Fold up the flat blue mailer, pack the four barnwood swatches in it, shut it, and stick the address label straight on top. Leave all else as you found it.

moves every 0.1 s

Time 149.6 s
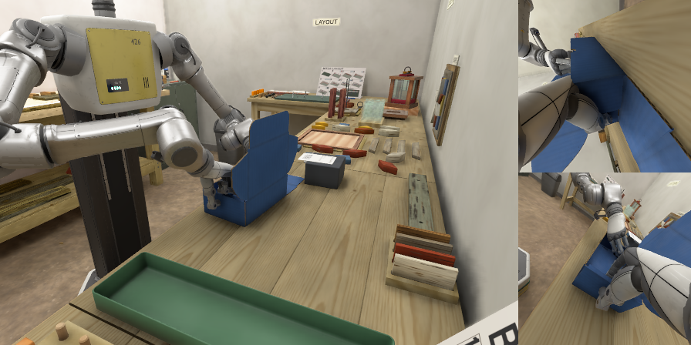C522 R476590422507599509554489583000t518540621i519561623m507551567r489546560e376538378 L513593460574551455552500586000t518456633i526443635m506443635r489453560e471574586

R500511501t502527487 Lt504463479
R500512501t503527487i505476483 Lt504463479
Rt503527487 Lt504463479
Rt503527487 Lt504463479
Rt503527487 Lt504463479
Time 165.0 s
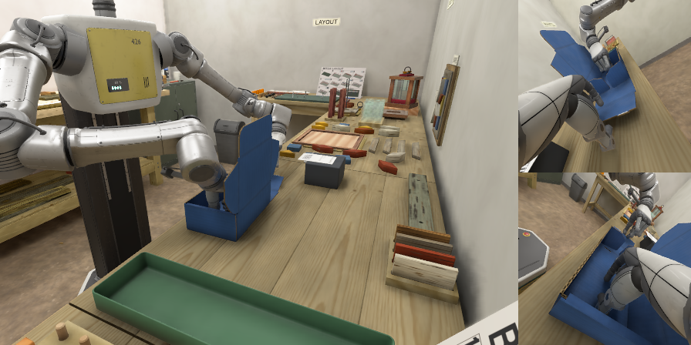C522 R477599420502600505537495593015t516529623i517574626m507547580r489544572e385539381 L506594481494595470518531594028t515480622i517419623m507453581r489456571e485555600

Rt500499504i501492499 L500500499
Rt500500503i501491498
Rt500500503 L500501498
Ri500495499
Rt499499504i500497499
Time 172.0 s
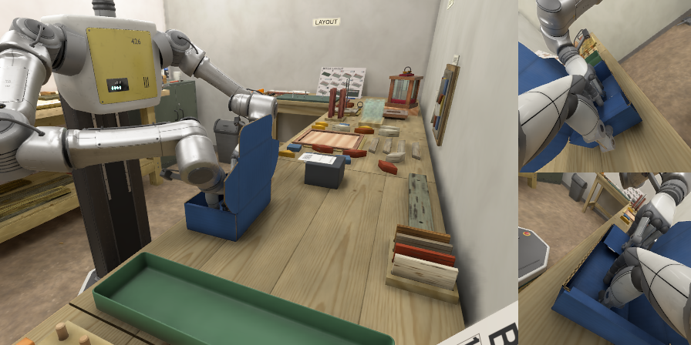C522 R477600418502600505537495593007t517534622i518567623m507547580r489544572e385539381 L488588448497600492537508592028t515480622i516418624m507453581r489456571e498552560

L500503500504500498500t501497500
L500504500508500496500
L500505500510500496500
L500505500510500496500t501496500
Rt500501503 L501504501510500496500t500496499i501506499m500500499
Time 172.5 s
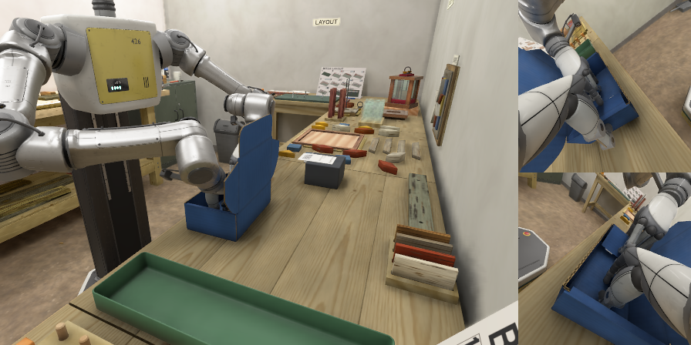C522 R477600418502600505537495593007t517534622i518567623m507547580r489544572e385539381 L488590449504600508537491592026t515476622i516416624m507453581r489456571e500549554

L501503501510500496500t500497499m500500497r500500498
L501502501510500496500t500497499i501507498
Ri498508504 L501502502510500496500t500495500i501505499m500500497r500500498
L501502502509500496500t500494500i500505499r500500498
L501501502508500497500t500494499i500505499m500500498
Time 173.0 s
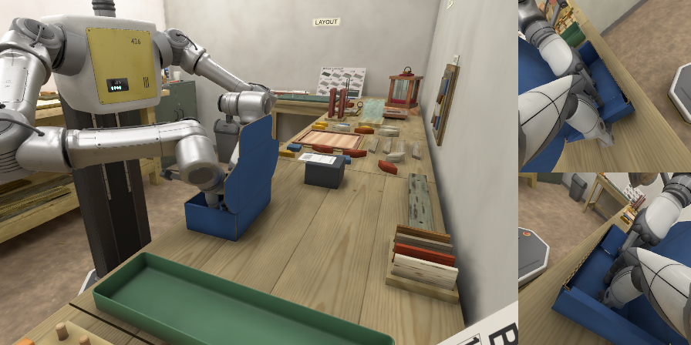C522 R477600418502600505537495593007t517534622i518567623m507547580r489544572e385539381 L489591450511596525536473589019t516473622i517422623m507453577r489456568e502544546

Rt500501502 L501501502506500498500t500493499i501506499
L501500502504500498500t500493499i501507499r500499499
Lt500492498i501508498m500500499
L500500502t500491498i501508498
Ri498508505 L501500503t500490497i501508498m500500499r500500499
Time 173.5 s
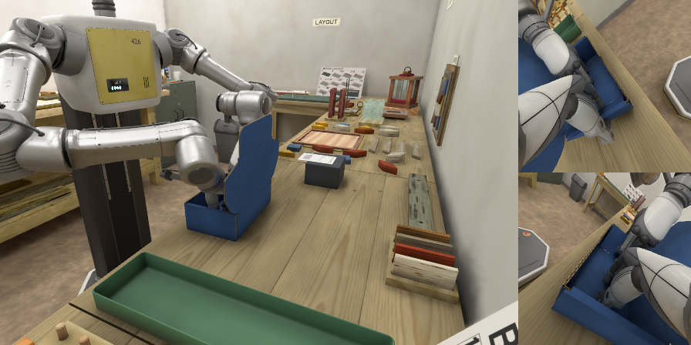C522 R477600418502600505537495593007t517534621i518567623m507547580r489544572e385539381 L489591451513595530535467588011t517468621i518429622m507453575r489455567e502543543

Lt500490498i501507499
L500499502t500489497i501508498m500500499
L500499502t500489497i501509498r500500499
Lt500488497i502511497m500500499
L501499503t500487496i502512496
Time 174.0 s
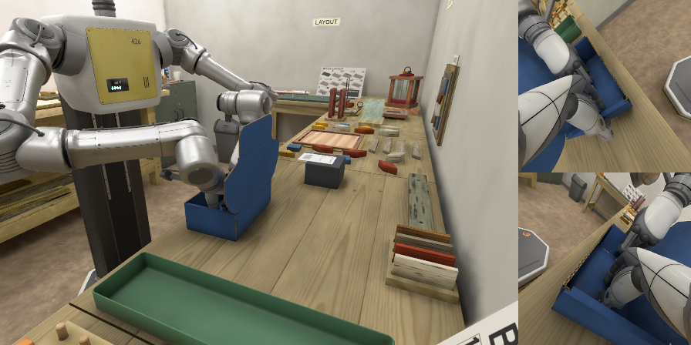C522 R477600418502600505537495593007t517534622i518567623m507547580r489544572e384539381 L490590452513595530535468588008t517465622i518429623m507453574r489456566e502543544

Rt500502502 Lt500486495i502514495m500500499r500500499
Ri498509505 L501500503501500500500t500486495i502516494
L501500503t501486494i503517493m500500499
Lt500485494
L501500503500500500500t500485493i503518492m500500499r500499499
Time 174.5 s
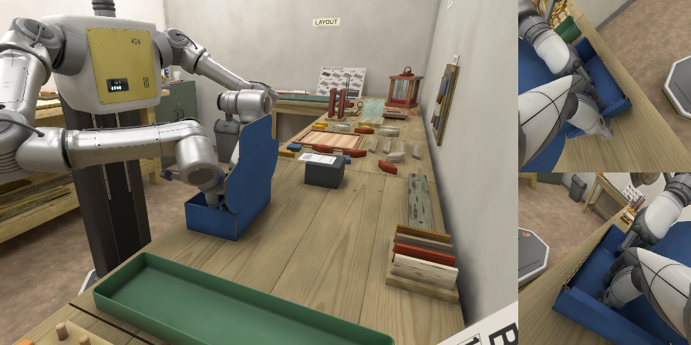C522 R477600418502600505537494593006t517535622i518567623m507547580r489544572e384539381 L490590452513595530536468588007t517463622i518429623m507453573r489456565e502542545

L501500502499499501500t500484493i503519492
L501500502498499501500t501483493i504520492m500499499
L501499502497500501500t501483493i504520491r500500499
L501499502497500501500t501481492i504520491m500500499
L500499502497500501500t501480492i503520491m500500499
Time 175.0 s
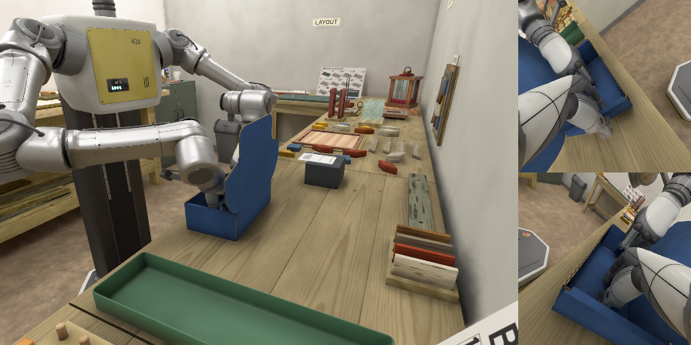C522 R477600418502600505537494593006t517535622i518567623m507547580r489544572e384539381 L490590452510596524536474589000t518460621i521437622m507452571r489455563e502544548

L500499501497500501500t501480491
L500499501497500501500t501478490i500516492r500500499
Rt500500502 L499499501498500501500t502478490i500518491m500500499
Lt502477489i497519489
Ri498510506 Lt503476488i495520488r500499499
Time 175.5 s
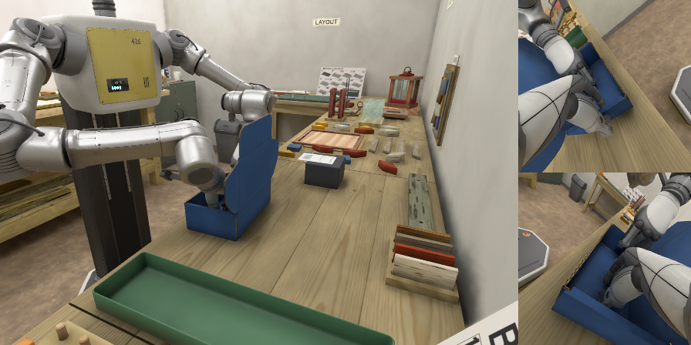C522 R477600419502600505537494593007t517535622i518567623m507547580r489544572e384539381 L490590453509597520536478591000t518459622i521438623m507452570r489455562e502545551

Lt503476488
Lt503475487m500500499
Lt503474486
Rt500500502 Lt503474486i504521488
Lt503473485i504521487r500500499
L500500501t503472485i504522487
Lt503473485i504522486m500499499
Rt500499502i498511506 Lt504473485
Lt503473485
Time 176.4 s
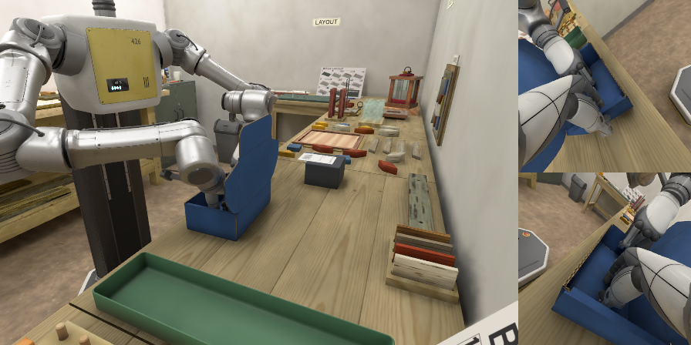C522 R477600419502600505537494593007t517534622i518567624m507547580r489544572e384539381 L490590453509598520537478590000t518459622i519438623m507451568r489454561e502545551

L501500501496500502500t503473485
Ri497512505 L501501502487500505500t503473485
L501501502481500508500t503473485i504522487
L501502502480501509500t503473486
L501503501484501506500t503473486
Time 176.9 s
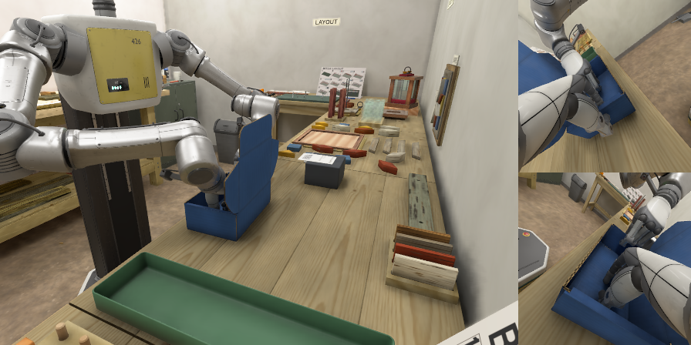C522 R477600419502600505537494593007t517534622i518567623m507547580r489544572e384539381 L490590453497600493539507592000t518458621i520438623m507450568r489454561e498551563

L500506499492500503500t503473486i504522486
Ri497513506 L500508499t503473486
L500511498t503473486
L500512498t503473487
Lt503474488i505523483
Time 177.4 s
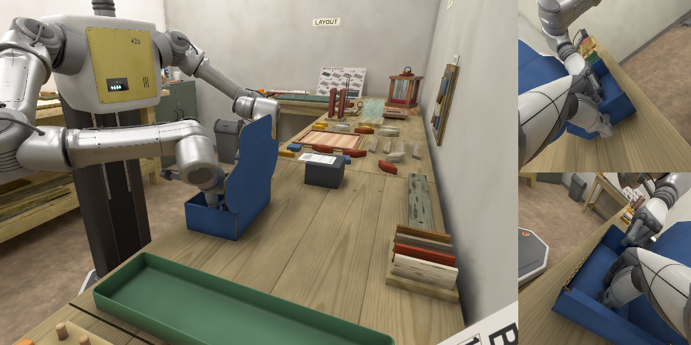C522 R477600419502600505537494593007t517534622i518567623m507547580r489544572e385539381 L490590452496599489538511592000t518459620i519438623m507449567r489454561e497553566

Lt503474488
Ri497514506 L500511499t503474488
Lt503473488i505523484
R497504503t499496502i497517505 L500512499t503474489i505522485
R497485502 L500513499t503475489
R499467501500500500500t499496501i497515503 L500514499t503475490i505521486
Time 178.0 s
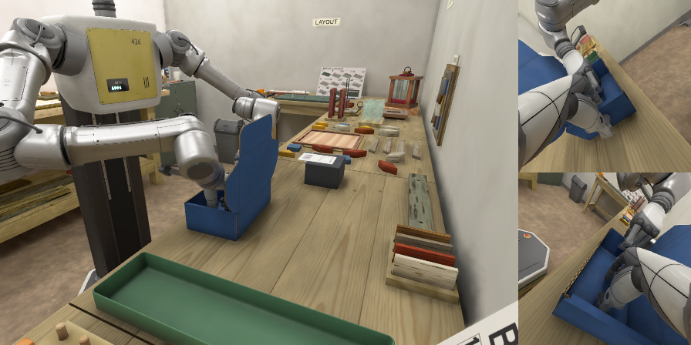C522 R476595419502600505537495593018t516531623i516582628m507547580r489544572e384538380 L490590452497599489539512592000t518460620i519439622m507450566r489454561e497553566

R500454500t500500499i500497498 L500515500t503475490
R497457494501501500500i502489496 L500516500t503475490
R492466482i502488496 L500518500t503475490
R488480470 L500519500t503475490
R485495463501500500500 L500520500t503474490
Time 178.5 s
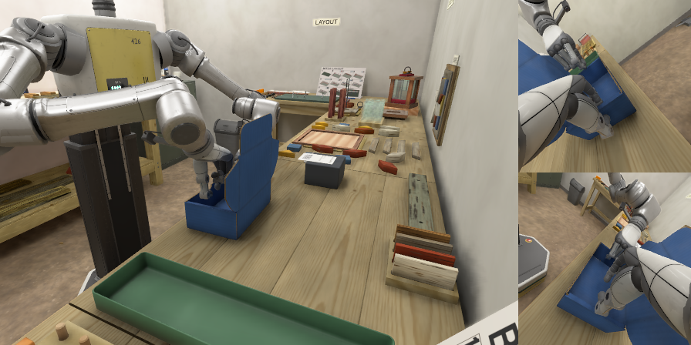C522 R472577410503600506538494592012t517531622i518571624m507547580r489544572e380528375 L490591452497599488539512591000t518461620i519440622m507450566r489454561e497553566

R488509468i500498500 L500521500t503474489
R494520482 L500520500t503473489
R499524494 L500517500t503473489
R501522499 L500512500502500501500t503473489
R501514500 L500510500t503473489
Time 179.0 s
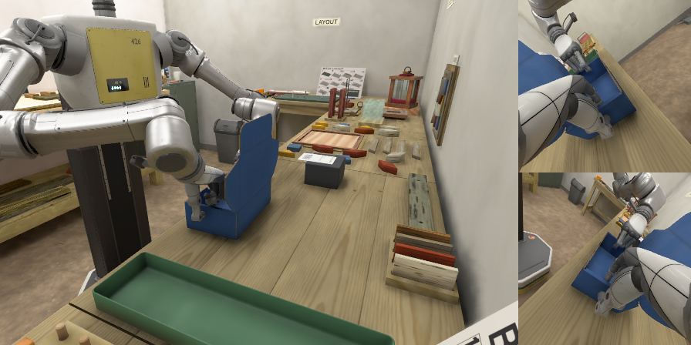C522 R470587404502600507538493592011t516531622i518570624m507547580r489544572e376532375 L490591452498599490539510592000t518461621i519440622m507450566r489454561e497553565

R500506500500501500500 L500510500t503474489
R499501501e500497499 Lt503474489i504519487
Lt503474490i504519488
Lt503475490
Lt503475490
Lt503475490
Lt503475490i504518488
R499501500 Lt503475490
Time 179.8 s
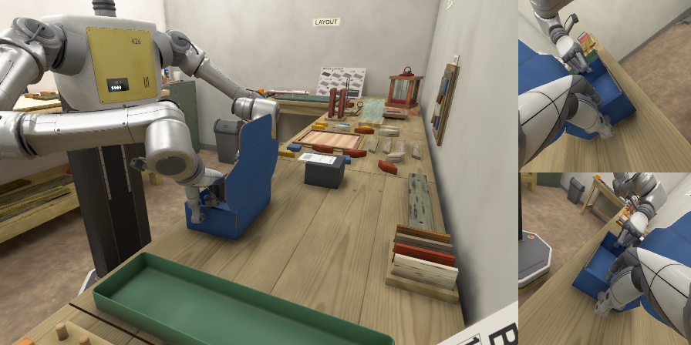C522 R470588404503600507539493592011t516531622i518570624m507547580r489544572e375532375 L490591452498599490538510592000t518461621i519440622m507450566r489454561e497553565

Lt503475489
Lt503475489
Lt503475489
Lt503475489
Rt500502500i500498500 Lt503475489
Rt501505500i501494500 L500510501501500501500t503475489
R501500500500499500500t501505500 L500510501502500501500t503475489
Rt501505500i501494500 L500510501502500501500t503475489
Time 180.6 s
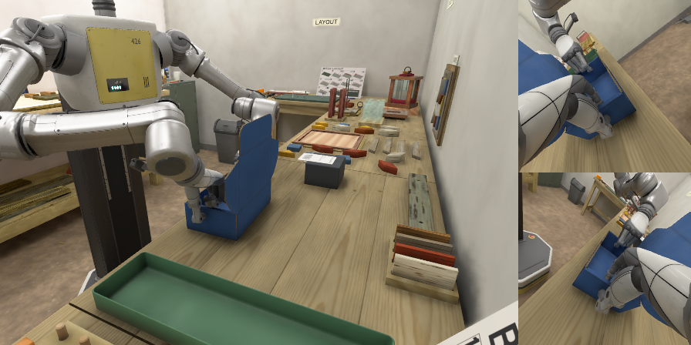C522 R470588404503600507538493592004t517536622i519565624m507547580r489544572e376532375 L490591452498600491538509592000t518461621i519440622m507450566r489454561e497553565

R501500501t501505500i500496500 L500510502502500501500t503475489
Rt501507498i501492497m500500499r500500499 L500510502502500501500t503475489
R500501501t501515494i503485491m500500497r500500497 L500509502t503475489
R500503501t501510496i502489494m500500496 L500507502501500501500t503475489
R500505501t501510496r500500497 L500504502t503476489
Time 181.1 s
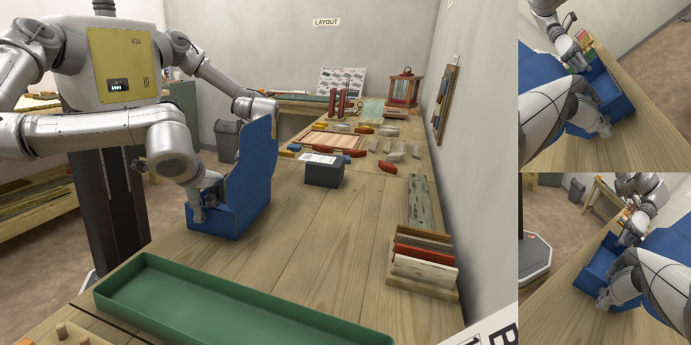C522 R470589404502600507538493592000t518540622i520561623m507547577r489544569e376532375 L490591452499600493538507592000t518460621i519440622m507450566r489454561e497552564

R500506501t501513495i502487494m500500497r500500497 L500502502t502476489
R499507503t501515495i502486493m500500497r500500497 L500500503t502477490i504518489
R498506510500502500500t502518493i504483491m500500497r500500497 L502499508500502501500t502478491i503517490
R497505517500504501500t502520492i504482490m500500497r500500497 L504499513500504501500t502480491i503515490
R495504521500505501500t502520492i503484492m500500497r500501497 L505499515500505501500t501483492i502514491
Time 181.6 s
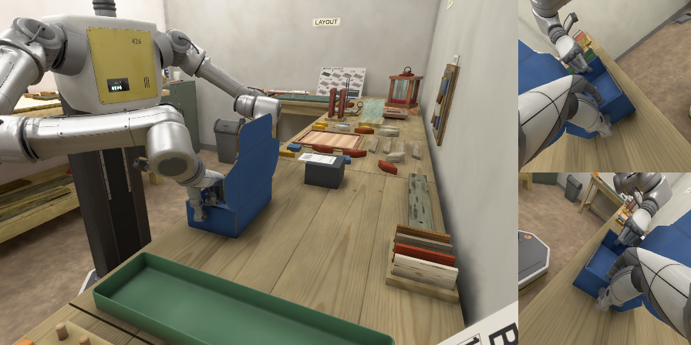C522 R469590408502600506542493590000t518539622i519560622m507547572r489544564e374533375 L491591456498600494542506591000t518459622i522439623m507451567r489454561e498551567

R495503522500505500500t502519492m500500497r500501497 L504499515501506500500t501487494i500511493
R495503521500505500500t502519493i503485493m500500497 L504498515501506500500t501489495i500509494
R495503521500505500500t502518493m500501498r500501498 L504498515500505501500t501490496i502508496
R495502522500505500500t502517493i502486494m500501498 L505498515500505500500t501491496
R495502522500505500500t502516493i503487494r500501499 L505498514500506500500t501490496i502509495
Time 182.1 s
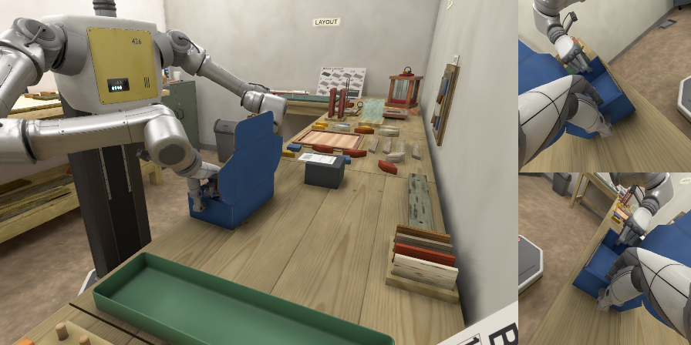C522 R467590418503600505551494586000t518539622i519559622m507548568r489545561e371535375 L494590464498600495551505586000t518459622i520438623m507451567r489454561e500547573

R495502522500505500500t502515494i502489495r499501499 L505498514501506500500t501490496
R495501520500504500500t502514495i501490496 L504499513501505500500
R497501513500502500500t502513495 L502499508
Rt502513495i501491496
Rt502512496i501492497
Rt501511496i500493497
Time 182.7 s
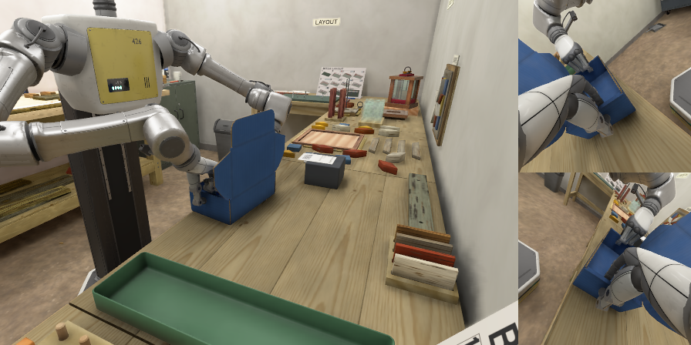C522 R466590425503600504556495583000t518539622i520560623m507548568r488546560e370537376 L496590468498600496556505583000t518459622i520438623m507451567r489454561e501544576

Ri500494497 L499499501
Rt502510497i501494498
Rt502509496i501495498 B502497502
Rt502511496i501494498 B508490505
Rt502510496 B515479510
Ri501493497 B523469515
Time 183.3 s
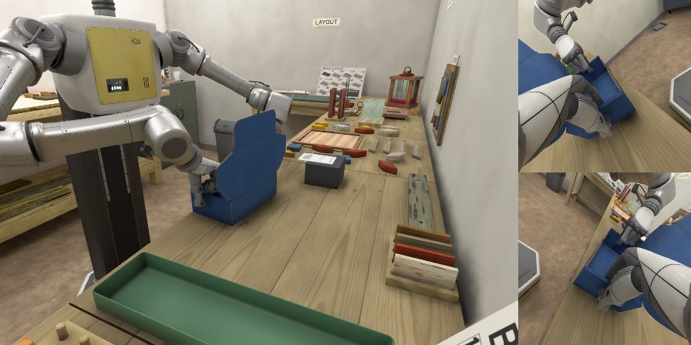C522 R468590422502600504554495584000t518539622i519560623m507548568r488546560e372537370 L497590466498600496554505584000t518459622i520438623m507451567r489454561e501544572

B530461520
Rt502511496 B534455523
R499501500t502512496i501492497 B536452524
Rt502514495i502490496 B537452524
B535454523
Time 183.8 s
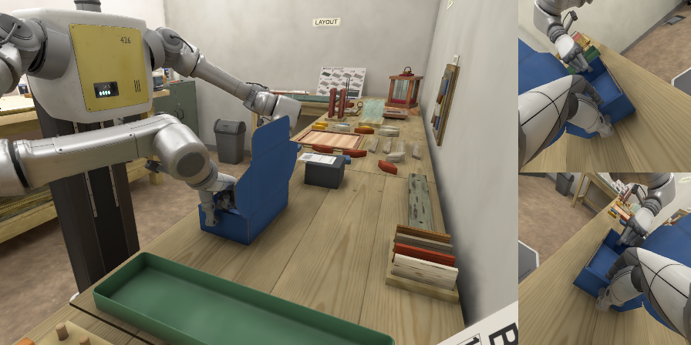C522 R477590402502600505548495588000t518539622i519560623m507548568r488546560e387537341 L503590448498600496548504588000t518459622i520438623m507451567r489454561e498544553

Rt502513495 B531459521
Rt502512495i501491496 B525467517
B518476512
B510486506
Rt502514495i502490496
